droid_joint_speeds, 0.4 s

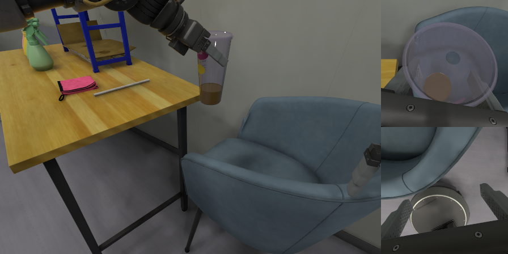R joints 156 43 -120 136 -71 40 -164, 361 -290 804, 8 -3 -100, -31 -95 0, 110. L joints 125 16 -106 72 -38 27 112, 684 -3 921, 40 -66 -63, -85 -52 0, 79. Torso joints 354. Head 5 34. Camera 138 8 1069, 83 7 -56, 9 -100 0

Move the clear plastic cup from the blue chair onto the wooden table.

[0.00, 0.00, 0.00, 0.00, 0.00, 0.00, 0.00, 0.00, 0.02, 0.23, -0.16, -0.18, -0.06, 0.11, -0.14, 0.36, 0.000, 0.00, 0.00]
